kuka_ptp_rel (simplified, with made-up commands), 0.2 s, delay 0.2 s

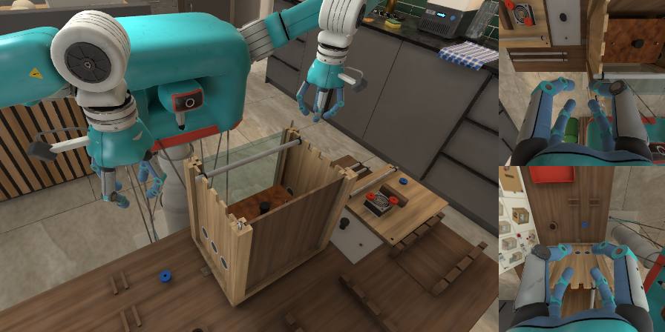R joints 97 60 -62 106 109 -103 -66, 421 -196 317, 0 -1 -100, -73 69 -1, 43, tips 0 -28 123, 28 0 123, 0 28 123, -28 0 123. L joints 123 76 -95 120 -59 85 20, 369 241 316, 0 0 -100, 73 -69 0, 32, tips 0 22 123, 23 0 123, 0 -23 123, -23 0 123. Torso joints 376. Base. Camera 769 -221 650, -61 43 -66, 52 85 7

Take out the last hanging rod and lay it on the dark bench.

R: PTP_REL {A1 -0.07, A2 0.02, A3 -0.02, A4 0.05, A5 -0.04, A6 0.05, A7 -0.01}
R: GRIP(42.9)
L: PTP_REL {A1 0.74, A2 -8.48, A3 1.02, A4 -3.93, A5 1.06, A6 -1.70, A7 4.29}
L: GRIP(31.9)
